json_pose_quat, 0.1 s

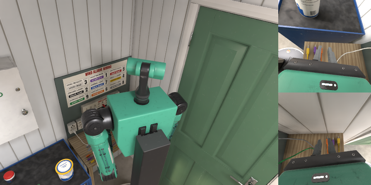R 551 -280 112, 33 -55 -77, -87 -49 -3, 22. L 355 264 101, -7 68 -73, 98 18 7, 22. Base. Camera -586 339 1342, 72 -36 -59, -39 -92 9
{"right": {"position": [0.551, -0.280, 0.112], "rotation": [0.161, 0.808, -0.480, 0.300], "gripper": 0.022}, "left": {"position": [0.355, 0.264, 0.101], "rotation": [0.259, -0.584, -0.725, -0.259], "gripper": 0.022}, "base": [0.000, 0.000, 0.000]}

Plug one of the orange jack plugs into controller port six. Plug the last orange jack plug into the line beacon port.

{"right": {"position": [0.551, -0.293, 0.075], "rotation": [0.198, 0.777, -0.522, 0.292]}, "left": {"position": [0.351, 0.268, 0.071], "rotation": [0.283, -0.548, -0.756, -0.219]}}
